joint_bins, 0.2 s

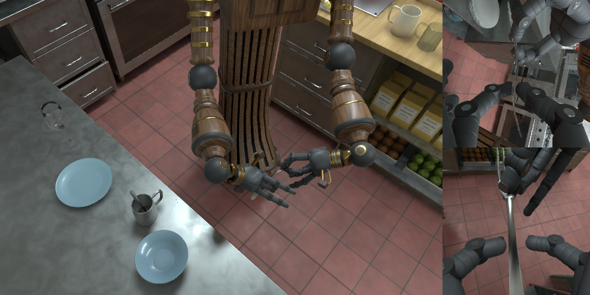R joints 32 7 59 58 -96 -28, 617 -126 78, -4 79 -62, 90 30 33, 20, tips 0 -20 129, 23 98 133, 0 18 131, -23 102 129. L joints 41 -10 41 -127 96 -109, 592 -73 105, -29 -84 -47, -26 -40 88, 0, tips 0 8 144, 23 -77 145, 0 -8 146, -23 -78 145. Torso joints 921. Camera 1099 -411 1041, -55 13 -82, 22 98 1

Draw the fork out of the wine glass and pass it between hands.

129 128 126 128 129 127 37 128 130 128 128 128 128 128 126 128 128 128 128 129 128 125 128 127 127 0 128 128 128 128 128 128 128 128 128 128 128 128 128
